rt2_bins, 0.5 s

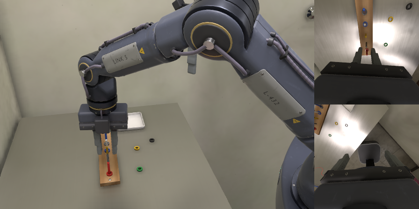R 445 21 1089, 0 0 -100, 0 -100 0, 110. L 555 307 926, 0 0 -100, -80 -60 0, 26. Camera 106 750 1411, 48 -72 -50, -83 -56 0

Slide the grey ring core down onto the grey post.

0 128 128 128 128 128 128 0 178 78 118 128 129 154 195
